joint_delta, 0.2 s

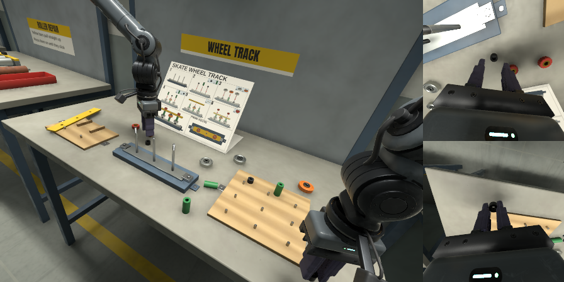R joints 30 86 -100 104 -21 -17 81, 158 -502 907, 0 0 -100, -28 96 -1, 18. L joints 69 14 -121 81 -51 -15 124, 395 78 903, 0 -1 -100, 56 83 0, 38. Torso joints 660. Base. Camera -109 -365 1255, 82 30 -49, 41 -90 14

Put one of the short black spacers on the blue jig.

R515488524561447444536482 B500500500
